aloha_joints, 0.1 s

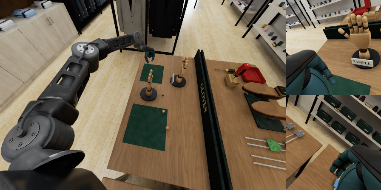R joints 36 106 -28 131 -110 78 -103, 422 -458 1123, 0 1 -100, 76 -65 0, 56, tips 15 11 124, 24 82 125, 6 82 125, -10 41 66. L joints 91 57 -112 43 132 -45 -27, 667 579 975, 0 -18 -98, -100 1 -1, 14, tips 15 -26 124, 16 -67 125, 6 -43 74, -10 -40 66. Torso joints 369. Base. Head 53 56. Camera 203 57 1521, 33 45 -83, 80 -60 0
[1.595, 1.000, -1.947, 0.755, 2.296, -0.788, -0.466, 0.15, 0.015, -0.026, 0.124, 0.016, -0.067, 0.125, 0.006, -0.043, 0.074, -0.010, -0.040, 0.066, 0.628, 1.847, -0.486, 2.279, -1.919, 1.362, -1.796, 0.58, 0.015, 0.011, 0.124, 0.024, 0.082, 0.125, 0.006, 0.082, 0.125, -0.010, 0.041, 0.066, 0.369, 0.000, 0.000, 0.000, 0.926, 0.979]

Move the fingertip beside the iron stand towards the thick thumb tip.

[1.559, 0.948, -1.930, 0.646, 2.317, -0.795, -0.465, 0.17, 0.015, -0.025, 0.125, 0.015, -0.069, 0.126, 0.006, -0.043, 0.075, -0.010, -0.040, 0.066, 0.628, 1.849, -0.488, 2.281, -1.917, 1.360, -1.795, 0.58, 0.015, 0.011, 0.124, 0.024, 0.082, 0.126, 0.006, 0.082, 0.125, -0.010, 0.041, 0.066, 0.369, 0.000, 0.000, 0.000, 0.926, 0.979]
